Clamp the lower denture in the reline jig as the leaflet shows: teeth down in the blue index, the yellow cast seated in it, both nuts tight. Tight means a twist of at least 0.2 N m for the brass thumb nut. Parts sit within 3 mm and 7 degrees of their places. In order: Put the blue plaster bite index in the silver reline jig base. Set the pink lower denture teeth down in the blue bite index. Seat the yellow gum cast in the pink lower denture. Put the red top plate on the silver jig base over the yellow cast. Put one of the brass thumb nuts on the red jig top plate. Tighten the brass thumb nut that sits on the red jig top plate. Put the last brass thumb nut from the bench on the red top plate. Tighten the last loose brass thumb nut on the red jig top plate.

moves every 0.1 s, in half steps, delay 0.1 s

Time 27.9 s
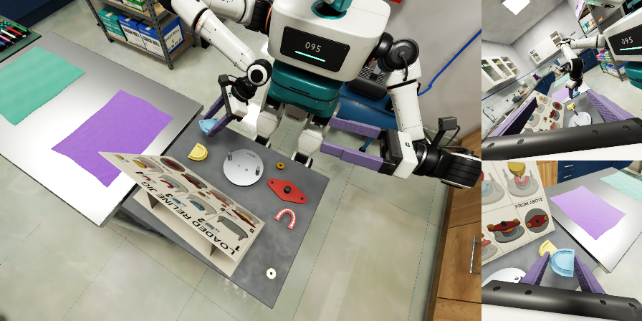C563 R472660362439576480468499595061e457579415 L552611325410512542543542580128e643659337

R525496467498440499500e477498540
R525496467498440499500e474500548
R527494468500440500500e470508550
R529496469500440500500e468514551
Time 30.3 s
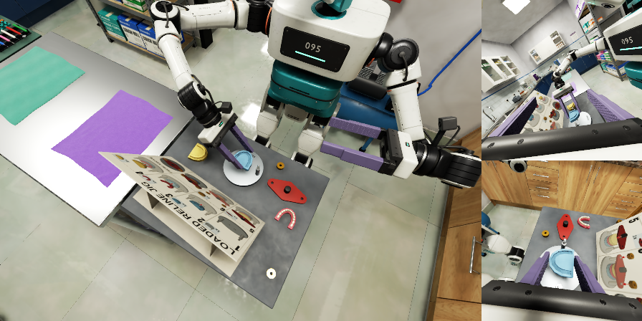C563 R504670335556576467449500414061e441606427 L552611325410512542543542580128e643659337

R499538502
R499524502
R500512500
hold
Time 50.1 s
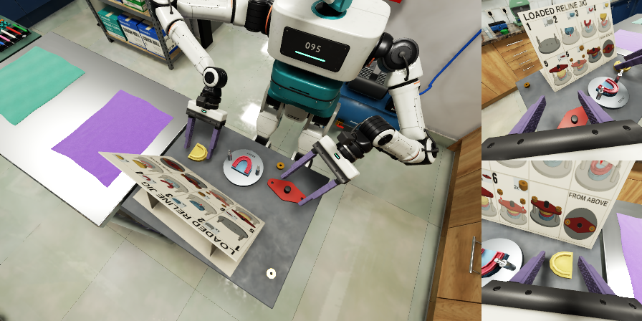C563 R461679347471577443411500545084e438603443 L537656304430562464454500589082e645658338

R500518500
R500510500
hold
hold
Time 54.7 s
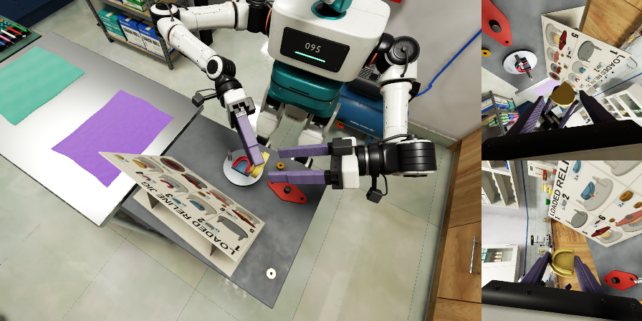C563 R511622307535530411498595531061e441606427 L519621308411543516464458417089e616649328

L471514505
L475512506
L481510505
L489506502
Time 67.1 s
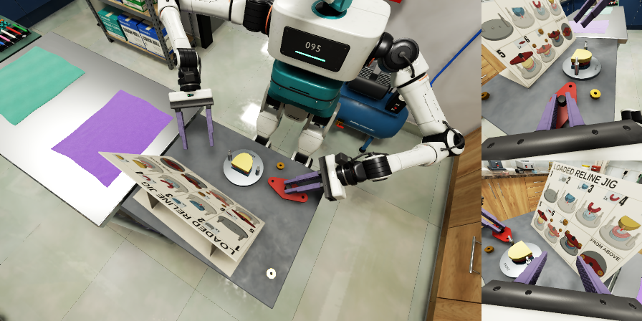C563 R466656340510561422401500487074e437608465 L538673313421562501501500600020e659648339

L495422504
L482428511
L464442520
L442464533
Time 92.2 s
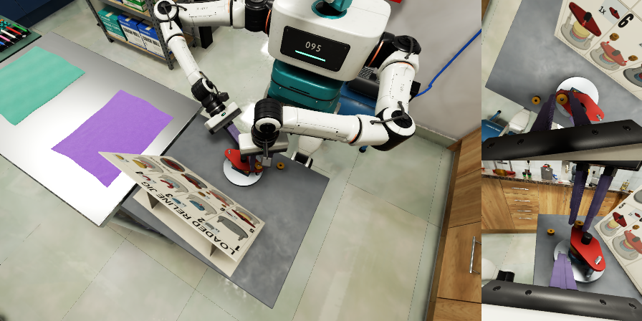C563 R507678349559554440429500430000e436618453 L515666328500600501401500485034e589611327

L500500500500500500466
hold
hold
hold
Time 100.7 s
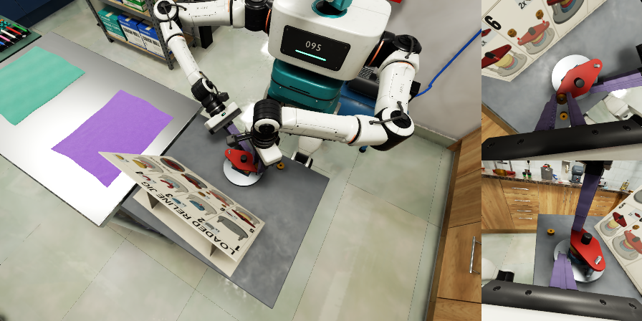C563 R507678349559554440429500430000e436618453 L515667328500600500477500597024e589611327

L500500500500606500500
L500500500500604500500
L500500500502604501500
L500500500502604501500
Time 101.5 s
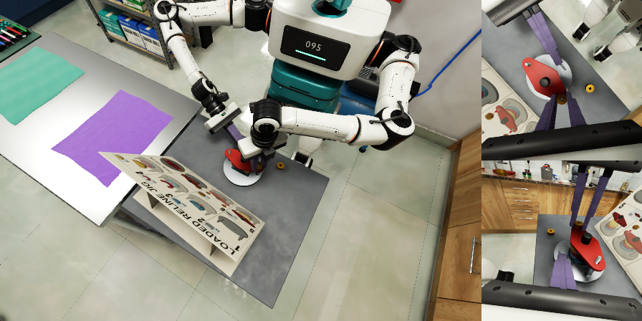C563 R507678349559554440429500430000e436618453 L515667328500600500597500523024e589611327

L500500500500604500500
L500500500500604500500
L500500500500604500500
L500500500500604500500
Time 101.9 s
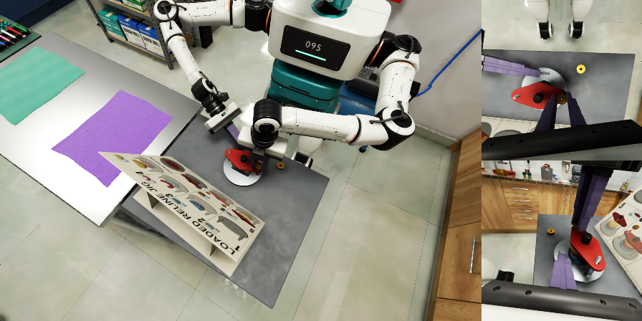C563 R507678349559554440429500430000e436618453 L515667328500600500585500447024e589611327

L500500500500606500500
L500500500502606501500
L500500500500580500500
L500500500500538500500
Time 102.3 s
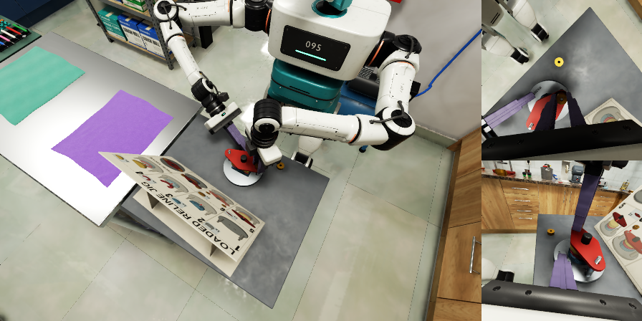C563 R507678349559554440429500430000e436618453 L515667328500600500524500403024e589611327

hold
hold
L500500500500500500514
L500500500500500500510
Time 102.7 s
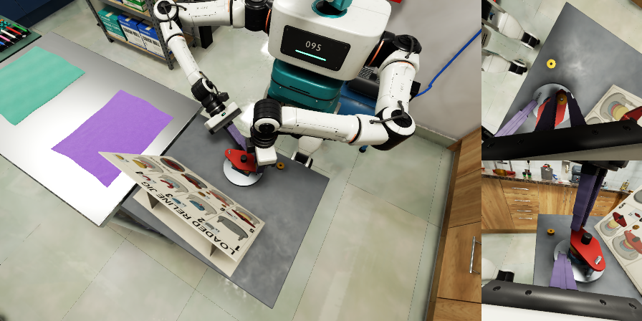C563 R507678349559554440429500430000e436618453 L515667328500600500515500401024e589611327

hold
hold
L500500497500492500500
L500500497500456500500
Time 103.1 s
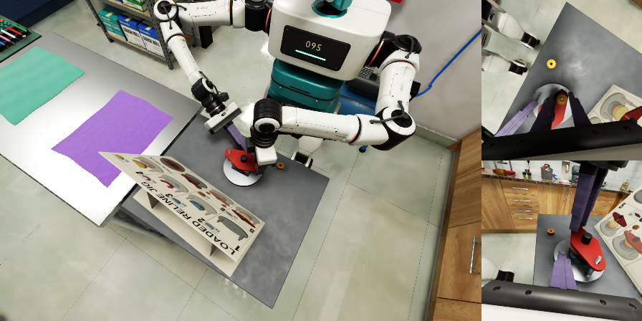C563 R507678349559554440429500430000e436618453 L515667328500600500517500402034e589611327

L500500500500418500500
L500500500500400500500
L500502500500396500500e500508500
L500502500500396500500
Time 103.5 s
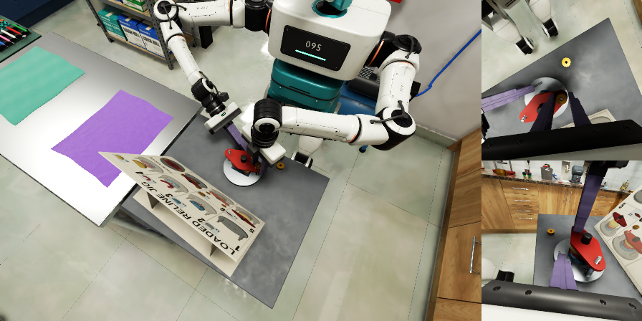C563 R507678349559554440429500430000e436618453 L515667328500600500576500435034e589611327

L500500500500396500500
L498500499500396500500
L498500499502396501500
L500502500500396500500
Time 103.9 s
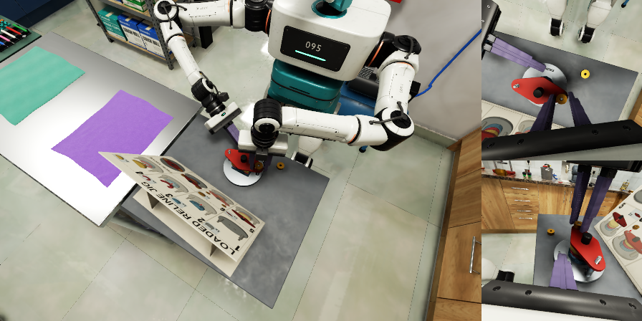C563 R507678349559554440429500430000e436618453 L515667328500600500600500508034e589612327

L500500500500396500500
L500500500500396500500
L500500500500396500500
L500502500500396500500
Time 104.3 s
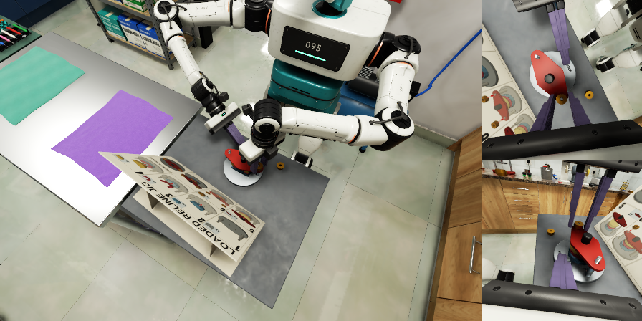C563 R507678349559554440429500430000e436618453 L515667328500600500565500576034e589612327

L498500499500396500500
L498500499500396500500
L500500500500396500500
L500500500500396500500
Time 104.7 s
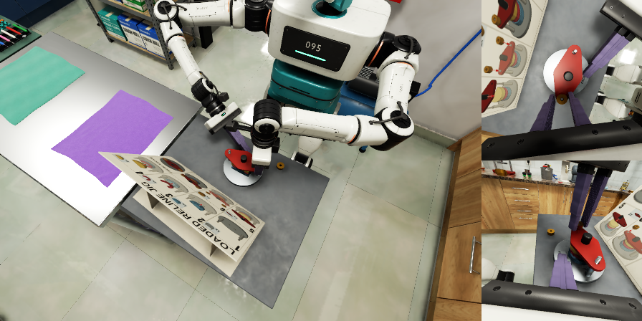C563 R507678349559554440429500430000e436618453 L515667328500600500492500600034e589612327

L500500500500396500500
L500500500500396500500
L500502500500396500500
L500502500500396500500
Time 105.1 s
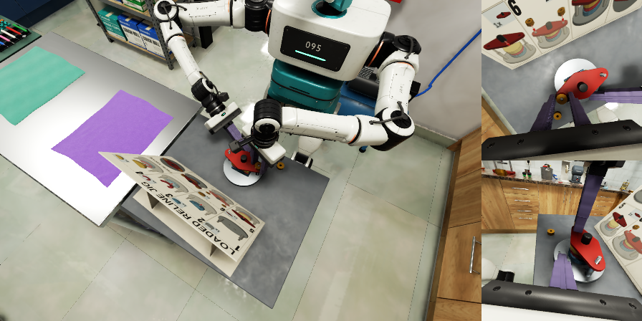C563 R507678349559554440429500430000e436618453 L515667328500600500424500565034e589611327

L500500500500396500500
L498500499500396500500
L498500499500404500500
L500500500501440498500
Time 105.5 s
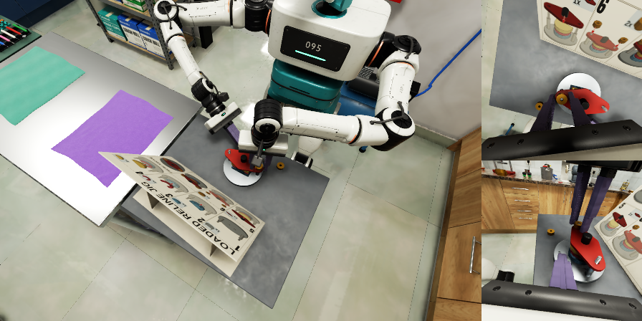C563 R507678349559554440429500430000e436618453 L515667328500600500400500494034e589611327

L500500500501478498500
hold
L500500500500500500466
hold
hold
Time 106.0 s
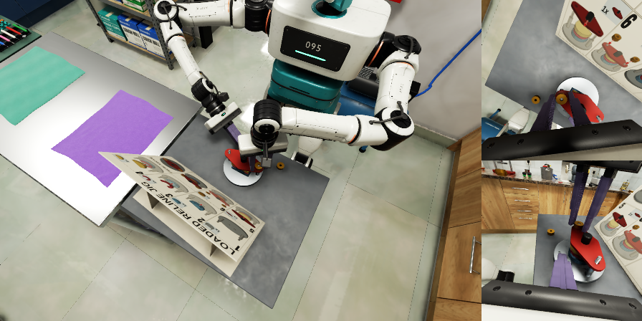C563 R507678349559554440429500430000e436618453 L515667328500600501401500484034e589611327

hold
L500502500500508500500
L500502500500544500500
L500502500500582500500
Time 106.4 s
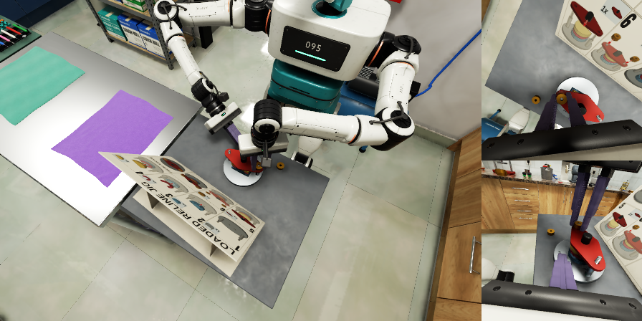C563 R507678349559554440429500430000e436618453 L515667328500600501400500491024e589611327

L500502500500598500500
L500502500500600500500
L500502500500602500500
L500502500500602500500
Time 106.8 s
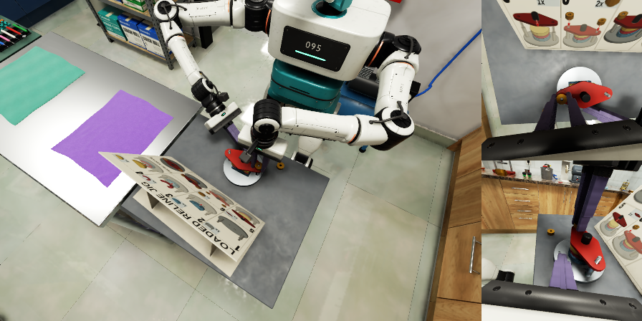C563 R507678349559554440429500430000e436618453 L515667328500600500420500559024e589611327

L500502500500602500500
L500502500502602501500
L500502500502602501500
L500502500502602501500
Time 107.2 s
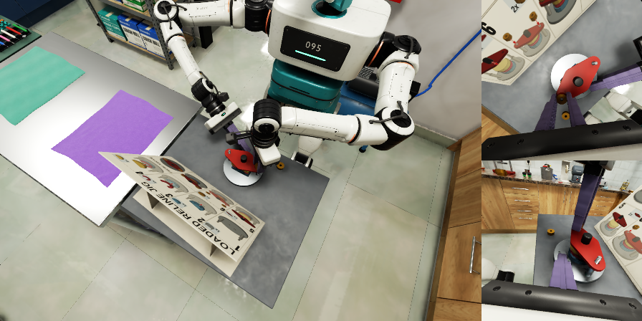C563 R507678349559554440429500430000e436618453 L515667328500600500484500599024e589611327

L500502500502602501500
L500502500502602501500
L500502500502602501500
L500502500502602501500
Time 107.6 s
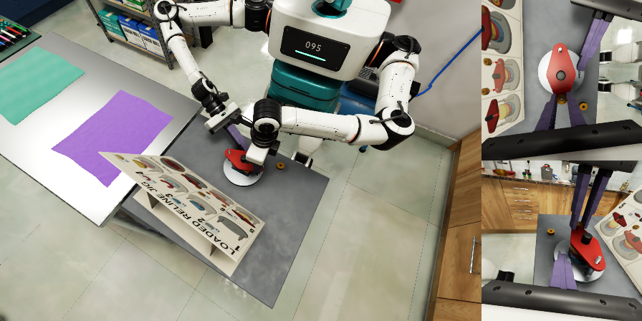C563 R507678349559554440429500430000e436618453 L515667328500600500557500582024e589611327

L500502500502602501500
L500502500500602500500
L500502500500602500500
L500502500500602500500
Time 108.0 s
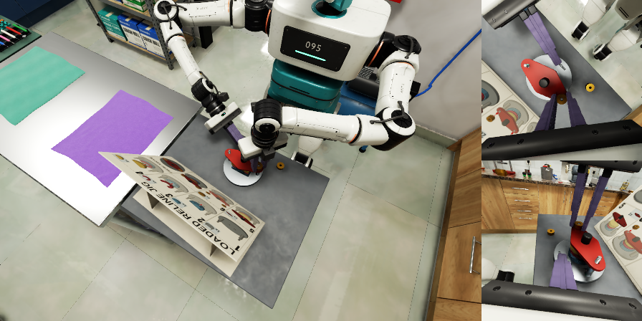C563 R507678349559554440429500430000e436618453 L515667328500600500598500520024e589611327

L500502500500602500500
L500502500500602500500
L500502500500602500500
L500502500500602500500
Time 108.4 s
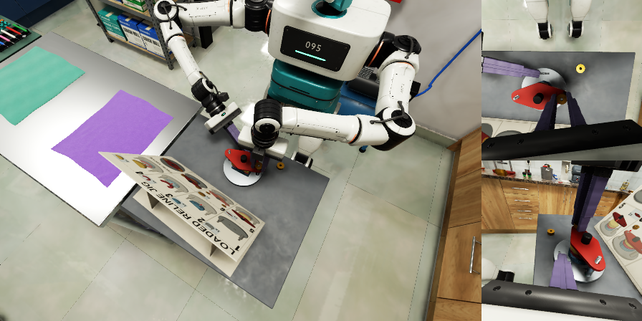C563 R507678349559554440429500430000e436618453 L515667328500600500584500446024e589611327

L500502500500602500500
L500502500500594500500
L500502500500560500500
L500502500500526500500
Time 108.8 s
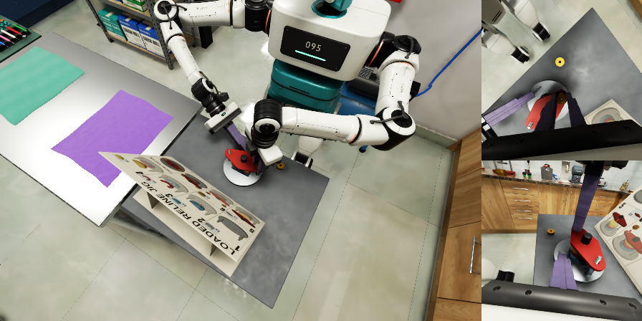C563 R507678349559554440429500430000e436618453 L515667328500600500532500405024e589611327

hold
hold
L498502499500504500514
hold
hold
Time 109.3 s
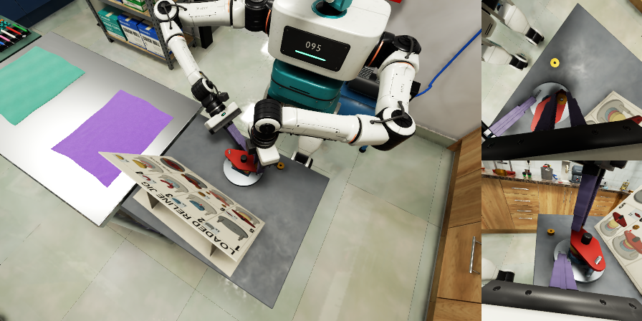C563 R507678349559554440429500430000e436618453 L515667328500600500527500404024e589611327

hold
hold
hold
hold
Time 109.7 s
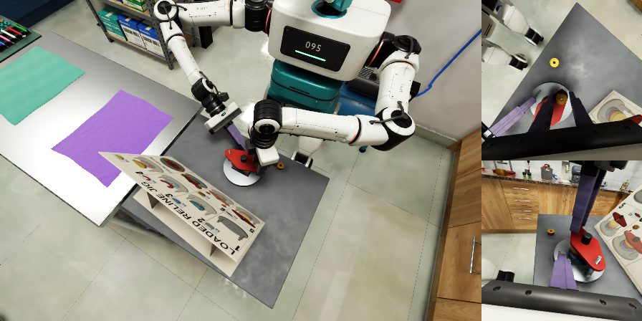C563 R507678349559554440429500430000e436618453 L515667328500600500526500403038e589611327

hold
R496498505 L500490500
R493490510 L501480498
R487472513 L502470497504492501500
R485456516 L505466494509480502462
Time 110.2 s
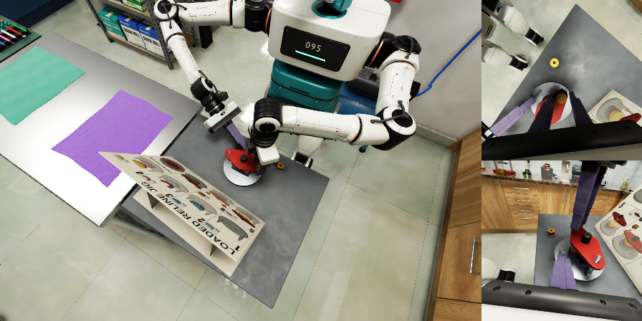C563 R506677350559554440429500430000e436617456 L515664328500600501526501404038e589609327

R485444516 L510470487518462503500
R489434512499498502500 L512478481526448505500
R499438504497492510500 L515490477534434505500
R512450497494482521500 L515496474535426507500
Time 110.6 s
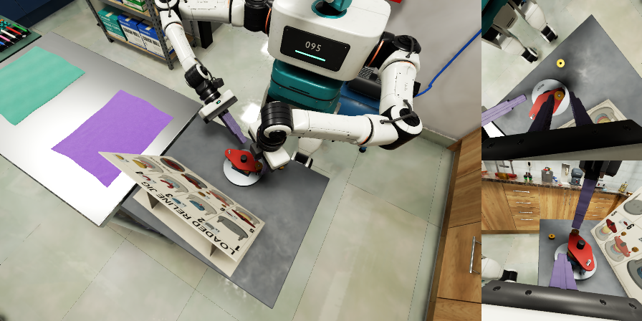C563 R503664353558555440429498429000e436613462 L517658325494599515555516418025e594610325

R524474488489468534500 L516498469537422508500
R531496483484456551540 L514498468538420509500
R539514479480444563540 L513498467540420508500
R543524477479436567540e516458394 L511496466538422506500
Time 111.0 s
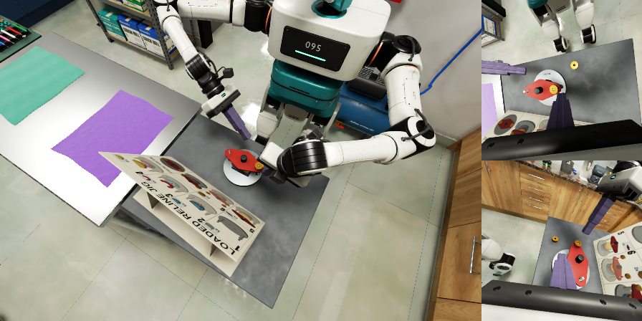C563 R508660350554567450455473415000e437607447 L520658318474591533588537470000e607617322

R544530478480432565540e528452391 L511496463538422506500
R543530477483428562540 L512496461537420508500
R543528477488422559528 L515496461537420508500
R541524479492420557500 L513494460538422509500
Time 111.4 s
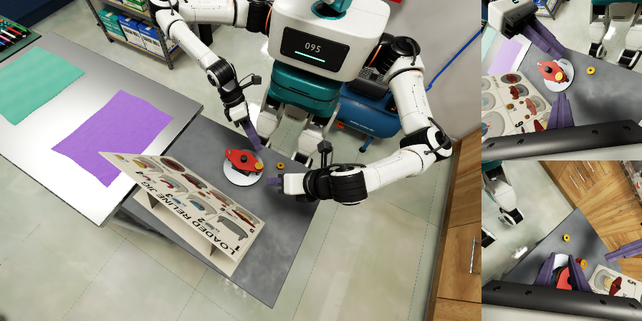C563 R518666345540585465522454414049e444599423 L523657310448579534584540536000e624624321

R543526480496418552500 L513496457540422508500
R543526480499414547500e576482400 L514496455540420508500
R541526479504412541500e584490406 L517498455537420508500
R541524479508412536500e591500414 L520498455537422508500
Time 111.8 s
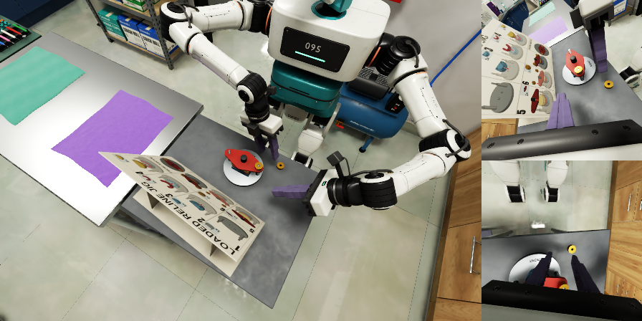C563 R527672341521596484583473450049e461595400 L526656300428567517544526586000e641628324

R539522482510418533500 L517500458535430507500
R532518484509428527500 L515498464530440507500
R523512487505446519500 L511500473522456504500
R514508491503466512500 L508500483513472503500
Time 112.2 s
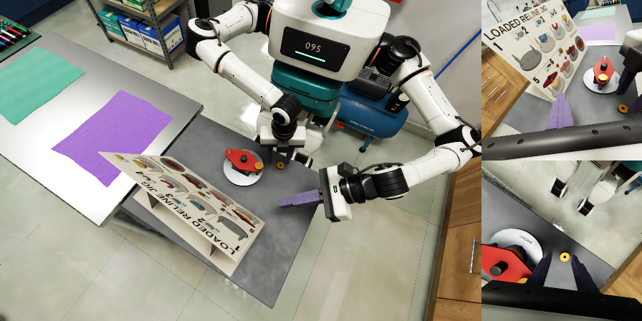C563 R535676337504600499600496504049e479597387 L529656292422562495497504600000e649627327

R505504496502484507500 L503498492506486502500
hold
hold
hold
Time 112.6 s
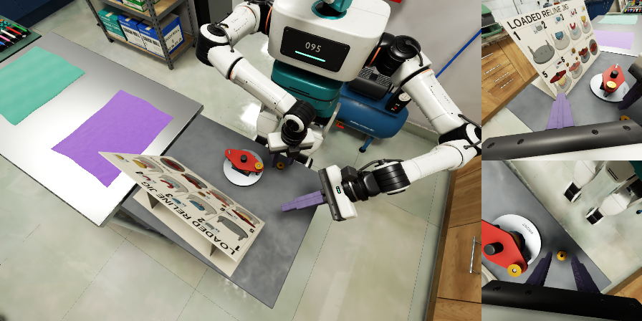C563 R536677336500600501599500515049e481597386 L530656290422561490487500599000e650627327

R500508497498500499500
R500516497
R500524500498500499500
R500528500
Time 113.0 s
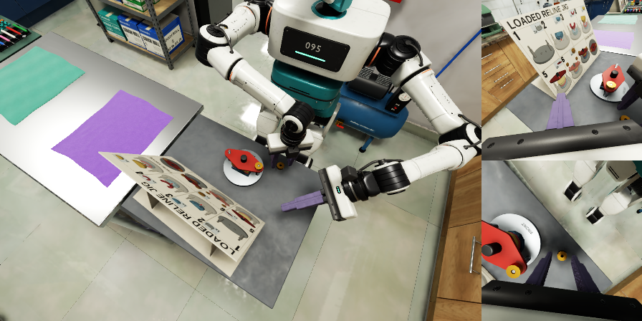C563 R536679336500600500599500515049e481599385 L530656290422561490487500599000e650627327

R500524500
R501516498
hold
R500502500
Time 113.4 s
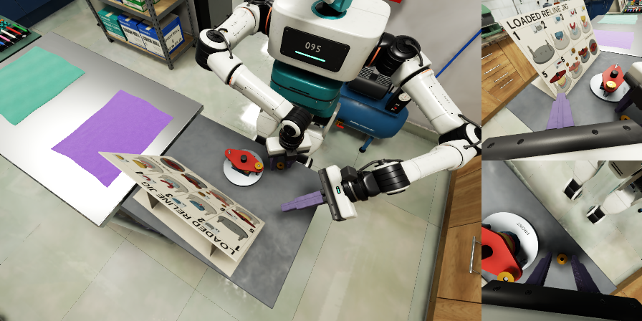C563 R536683336500600500599500515049e481601385 L530656290422561490487500599000e650627327

R500500500500500500460
R500500500500500500460
R500500500500500500460
hold
hold
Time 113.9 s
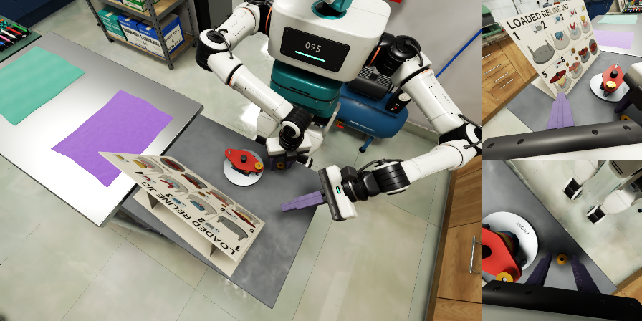C563 R536684336500600500599500515028e481601385 L530656290422561490487500599000e650627327

R500500500500500500472
hold
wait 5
R500488500
R497474500
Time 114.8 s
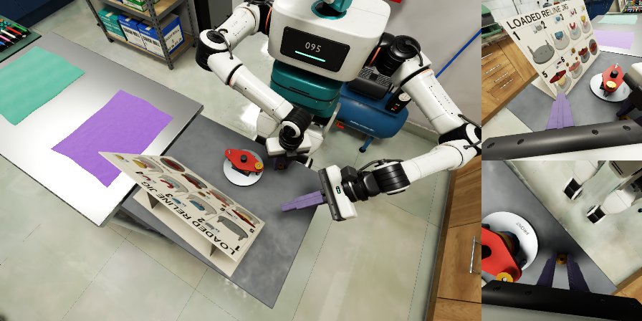C563 R536683336500600500599500515025e481601385 L530656290422561490487500599000e650627327

R494456501
R489442502 L498500506
R469436504e481462521 L491502521500504500500
R448438508 L487502540502508501500
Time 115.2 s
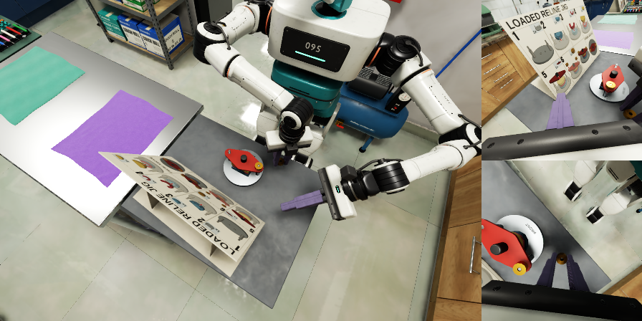C563 R533671336500600499599500515025e478595388 L529656292422561491489500599000e650627327

R426446511 L477500566500514503500
R409452514 L472498587499518504500
R402456513502498501500 L466500600501520506500
R402458513 L466502607502522504500
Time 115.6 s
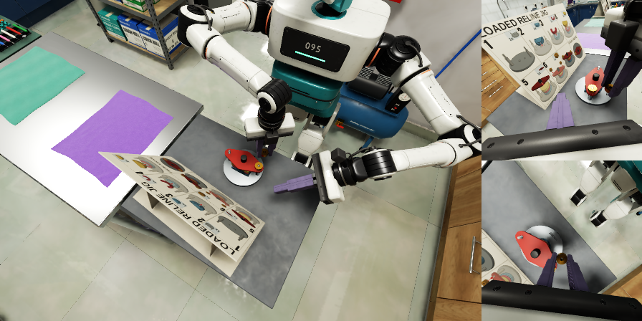C563 R514660339501600499599499516025e466590398 L524656310419559501501500600000e650629328

R403460514 L465500609502524504500
R406464514e460488545 L465500609501524506500
R422482511e469494537 L467504603501522506500
R441504508e476506525 L471510594500520503500
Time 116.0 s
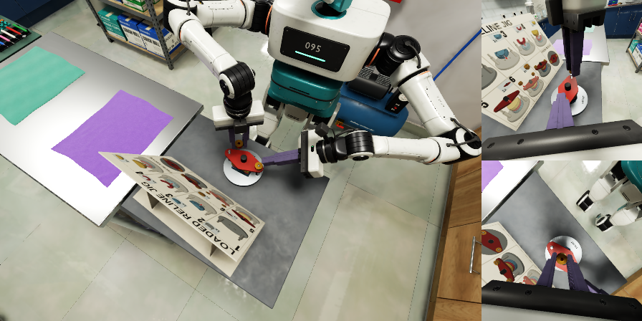C563 R495653342501600500599499516025e457589407 L516656333419556515518500598000e645631326

R466526505e484514511 L477522573500516503500
R486538502e490516503 L483536552500510503500
R497536500 L493550530500506503500
R500526500 L499560512
